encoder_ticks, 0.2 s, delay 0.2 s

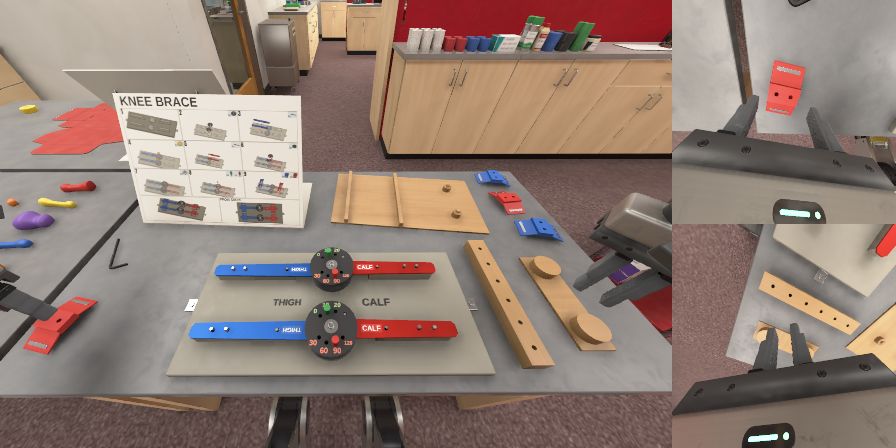R joints 89 97 -77 137 -81 98 -89, 260 -351 152, 0 0 -100, 77 64 0, 19. L joints 109 108 -110 113 -96 91 -6, 268 503 74, -1 0 -100, -19 -98 0, 68. Torso joints 337. Base. Head 0 47. Camera 120 0 430, 68 0 -73, 0 -100 0
3063,3157,1175,3608,1129,3168,1032,19,3293,3280,798,3330,956,3089,1985,68,337,0,0,2048,2048,2583

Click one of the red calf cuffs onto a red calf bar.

3063,3156,1175,3608,1129,3168,1032,19,3263,3277,752,3321,936,3010,1983,68,337,0,0,2048,2048,2582
